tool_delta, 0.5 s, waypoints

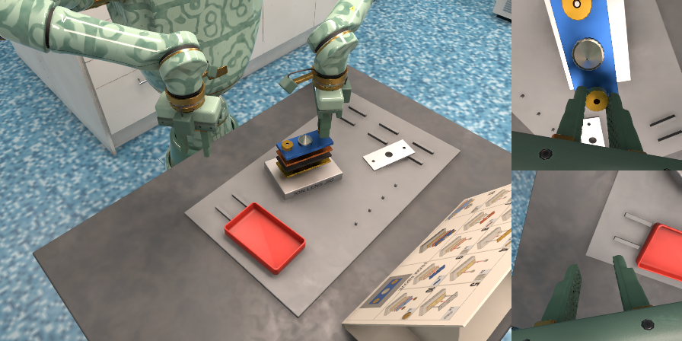R -134 617 617, 0 100 0, 98 0 -19, 36. L 132 648 705, 1 100 -1, -2 1 100, 23. Base. Camera 1668, -2 74 67, 100 2 0

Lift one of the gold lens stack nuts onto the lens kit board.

R523548502500500514500 L455522486500501523497 B500500500
